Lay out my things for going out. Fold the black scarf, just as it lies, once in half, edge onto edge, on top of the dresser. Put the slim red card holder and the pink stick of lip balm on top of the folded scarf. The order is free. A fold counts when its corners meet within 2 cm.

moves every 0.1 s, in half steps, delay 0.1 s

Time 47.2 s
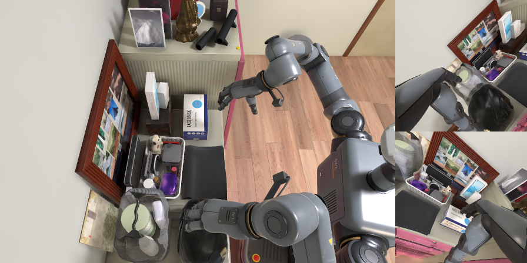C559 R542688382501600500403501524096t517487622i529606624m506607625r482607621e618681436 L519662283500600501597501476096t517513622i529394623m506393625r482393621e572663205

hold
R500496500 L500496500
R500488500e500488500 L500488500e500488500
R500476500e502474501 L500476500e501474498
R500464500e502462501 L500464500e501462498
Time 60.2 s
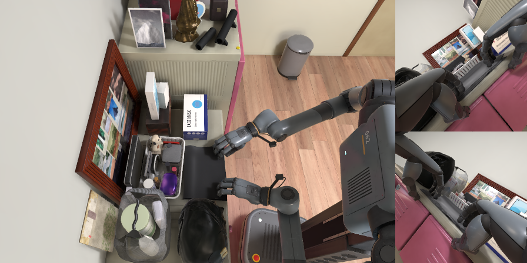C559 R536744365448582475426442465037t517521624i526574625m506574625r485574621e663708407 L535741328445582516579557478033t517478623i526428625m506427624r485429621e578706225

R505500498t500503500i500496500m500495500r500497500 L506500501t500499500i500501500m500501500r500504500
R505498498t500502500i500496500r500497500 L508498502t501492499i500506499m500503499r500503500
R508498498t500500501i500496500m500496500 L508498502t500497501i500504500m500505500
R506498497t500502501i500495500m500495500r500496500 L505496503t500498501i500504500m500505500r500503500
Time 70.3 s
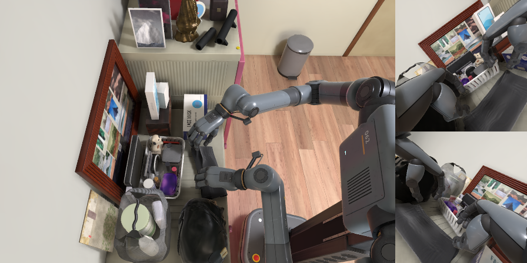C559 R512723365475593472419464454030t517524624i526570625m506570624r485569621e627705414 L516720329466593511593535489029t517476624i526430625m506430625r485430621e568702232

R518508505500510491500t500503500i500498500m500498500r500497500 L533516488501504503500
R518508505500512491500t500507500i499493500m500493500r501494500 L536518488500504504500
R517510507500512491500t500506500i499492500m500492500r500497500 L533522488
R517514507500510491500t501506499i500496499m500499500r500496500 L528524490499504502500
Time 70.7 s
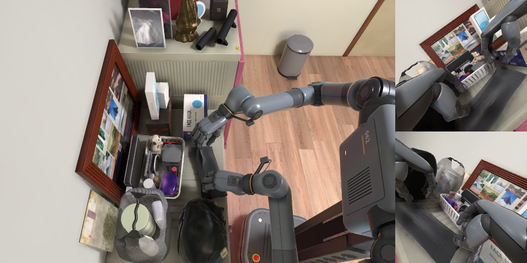C559 R516725366479594474413470461017t517531623i525563625m506564624r486563621e630707413 L524724326464592512592538487029t517476624i526430625m506430625r485430621e572703228

R509518505500506496500t500500501i500499500m500499500r500497500 L517524493
R501524503500504496500t500502500i500496500m500495500r500495500 L509526496e506498489
R496526500t500502500i500497500m500495500 L502522496
R490526497t500504500i500496500m500495500 L496518498
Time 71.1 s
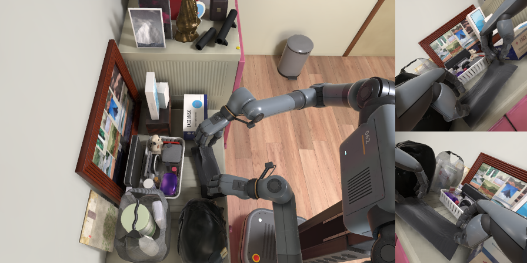C559 R517730367482595475411473464010t517534623i525559624m506560625r486559621e631708412 L526729325463592512591538486029t517476624i526430625m506430625r485430621e574703225

R486522497t500506498i500497499m500499499 L492514498
R485516499t501515495i499492497m500497498 L490508497
R483512498t500501500i500499500m500499500r500498500 L487504495
R482510495t501506498i500497499m500497500r500495500 L486500497
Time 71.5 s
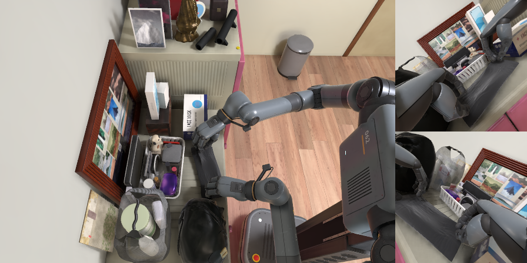C559 R514734367482595475411473464000t517542621i524555623m506557623r486558621e629708410 L524731325464592512591538485029t517476624i526430625m506430625r485430621e574703225

R481508497t502513495i499492497m500496499 L486500497
R481506497t499495502i500502501m500500501r500501499 L484500496
R481506497t500500501i500499500m500501500r500499499 L484498496
R484506496t500493502i500502501m500502501r500503500 L488498498
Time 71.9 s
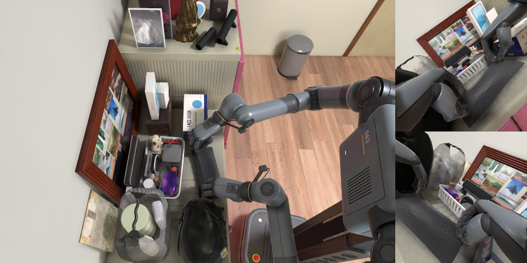C559 R510735366482595475411473464000t517541622i524556624m506556624r487555621e625708409 L521731324464592512591538486029t517476624i526430625m506430625r485430621e573702224

R492506498 L494500499
Rt500495501r500503500
hold
hold
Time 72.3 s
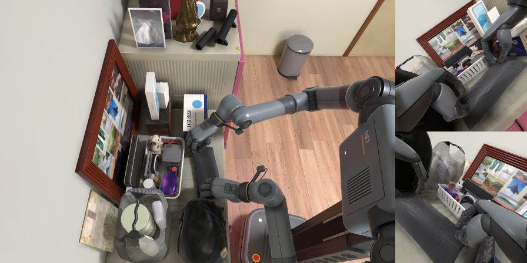C559 R509736365482595475411473464003t517537623i524557624m506557624r487557621e624709408 L520731324464592512591538485029t517476624i526430625m506430625r485430621e573702224

R500500500 L500500500
hold
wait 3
L497500501498498492500t500501500i500499500m500499500r500499500
L495502502493494483500t500502500i500498500m500498500r500498500
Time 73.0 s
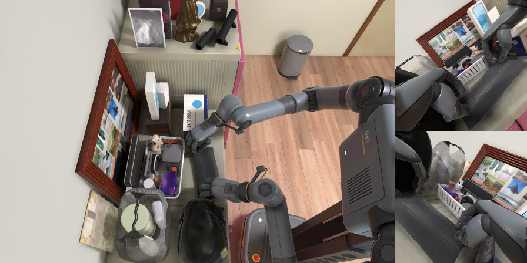C559 R509736365481595475411473464004t517537623i524557624m506557624r486558621e624709408 L520732324466593512592536486030t517476624i526430625m506430625r485430621e573702225

L490504502493492476500e480498525
L487506502490490472500t500502500i500498500m500498500r500498500
L487504502489490469500t500502500
L490506502489490469500t500502500i500498500m500498500r500498500
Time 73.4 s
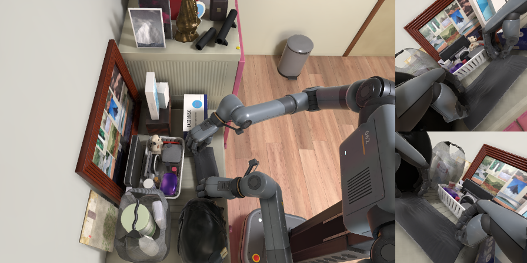C559 R509736365482595475411473464004t517537623i524557624m506557624r486558621e624709408 L518733324485599504598515491034t517478624i526428625m506428625r485427621e568702231

L490506502489490469500t500502500
L490506502489490469500t500502500i500498500m500498500r500498500
L488504501491490470500t500502500
L488506501492490473500t500499500i500501500m500501500r500501500
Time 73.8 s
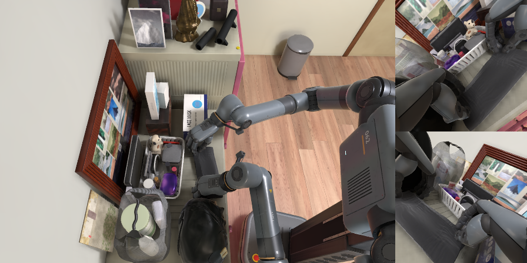C559 R509736365481595475411473464004t517537623i524557624m506557624r486558621e624709408 L517734324505600497600495497038t517480624i526426625m506426625r485426621e565703237

L490504502493494478500t500499500i500501500e484492525
L493502501497496485500t500497500i500503500m500503500r500503500e488492514
L494500499499496488500t500494499i500503499r501506500
L493502496501496489500t501484497i499509498m500504499r501506500
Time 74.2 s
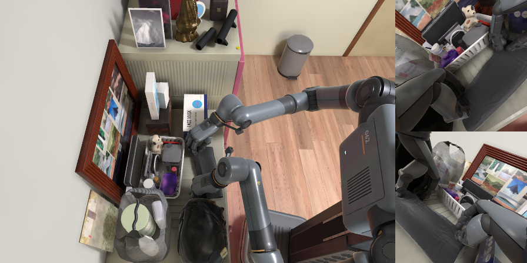C559 R509736366482595475411473464004t517537623i524557624m506557624r486558621e624709408 L515735324522597495598478502033t517478624i526429625m506428625r485429621e562701243

L493500496502498492500t502476493i499513497m500507498r500505500
L492500498502498492500t502477493i499513497m500507498r500503500
Li499509498m500506499r500504500
Lt500498500i500503500r500504500
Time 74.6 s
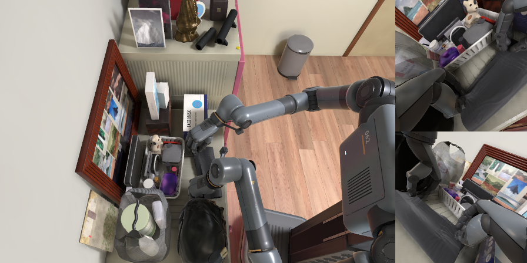C559 R509736365482595475411473464004t517537623i524557624m506557624r486558621e624709408 L514735324527596496596473503001t518455618i525440622m506436623r486434621e562701244

Lt500504503i500502501m500501501r500505500
Lt499506503i500500501
Lt499506503m500500501r500504500
Lt499505502m500501501r500503500
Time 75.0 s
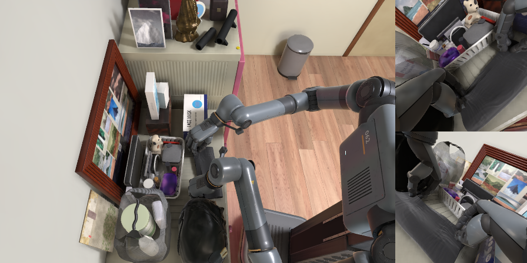C559 R509736365482595475411473464004t517537623i524557624m506557624r486558621e624709408 L514735324527596496596473503006t517461621i525441623m506437624r486439621e562701244

Lt500504502r500503500
Lt500503501i500499501
Lt500502501r500502500
Lm500501500
Lt500501500
Lr500501500
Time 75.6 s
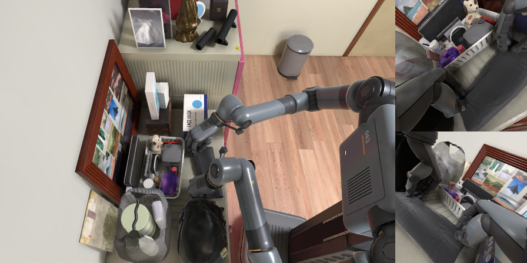C559 R509736365482595475411473464004t517537623i524557624m506557624r486558621e624709408 L514735324527596496596473503010t517465623i525440624m506438624r487443621e562701244

L500494500t500501500
L500480500
L506466501502502505500t500501500i500499500r500499500
L520460501503504511500t500505500i500496500m500497500r499494500
L536470501506504519500t500507500i501494500m500495500r499490500
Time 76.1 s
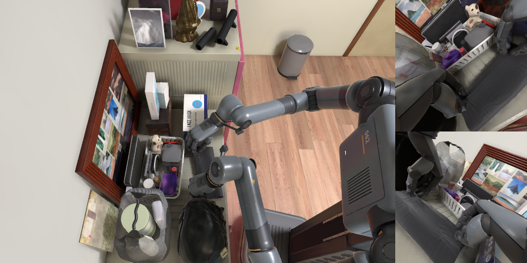C559 R509736366482595475411473464004t517537623i524557624m506557624r486558621e624709408 L515730324524597497597476502011t517466623i525439624m506438624r487443621e562701243

L549486501508506527500t500509500i501492500m500492500r499490500
L560498503508510532500t500505500i500495500m500496500r499493500
L562500504510510532500t500505500i500496500m500496500r499494500
L561500505510510532500i500497500m500497500r500495500e524506463
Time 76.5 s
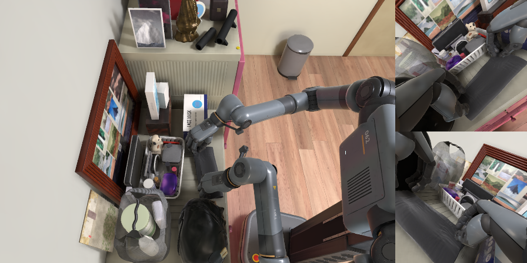C559 R509736365482595475411473464004t517537623i524557624m506557624r486558621e624709408 L525727325504600501600496496027t517475623i525431624m506431624r486432621e568704236

L561502505510510532500e522504467
L560506503510510532500t500503500i500498500m500498500r500498500e524504468
L560510503510510532500e526506473
L550522504509508525500t500502501e524508481
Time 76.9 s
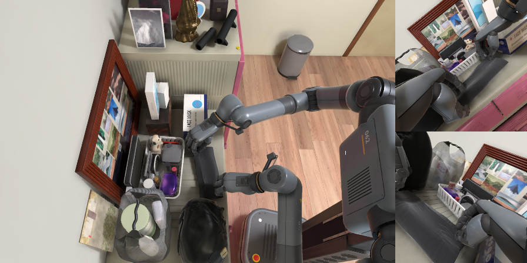C559 R509736366482595475411473464004t517537623i524557624m506557624r486558621e624709408 L537728326479597509597522489033t517478623i526429624m506428624r485428621e573705229

L530538503506504514500e519506485
L512548499502502505500
L500546500
L491532500
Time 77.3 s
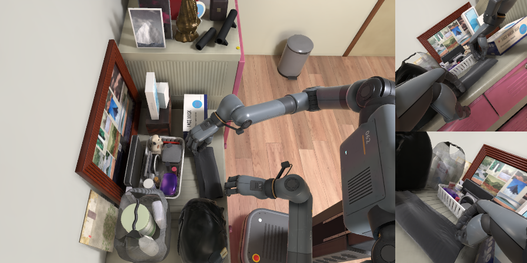C559 R509736365481595475411473464004t517537623i524557624m506557624r486558621e624709408 L542736326469594513594532487035t517479624i526428624m506428624r485428621e576706227

L487512500
L485498499
L486496497
L486496497
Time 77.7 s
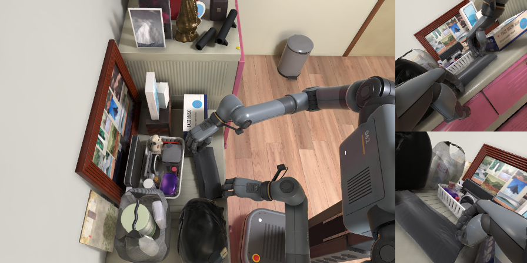C559 R509736365482595475411473464004t517537623i524557624m506557624r486558621e624709408 L540738326470595513594532487035t517479624i526428624m506428624r485428621e576705226

L485496499
L488498498
hold
hold
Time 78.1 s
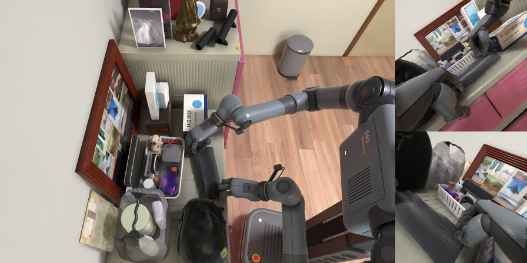C559 R509736365482595475411473464004t517537623i524557624m506557624r486558621e624709408 L537738326470595513594532487035t517479624i526428624m506428624r485428621e575704226

hold
hold
L504484500
L506468501t500499500e489496503
L502458501500498496500e485494508
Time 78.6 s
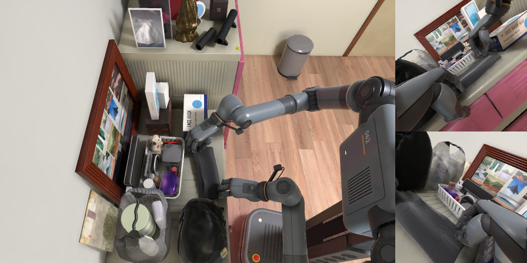C559 R509736365482595475411473464004t517537623i524557624m506557624r486558621e624709408 L538736326470595513594532487035t517479624i526428624m506428624r485428621e574704226

L493456501498496490500t500498500i500501500m500502500r500501500
R500502500 L471466503497494480500t500494499m500501500r500502500
L452482504495490470500t500497500m500502500r500503500
L444490506496488466500t500496499i500501500
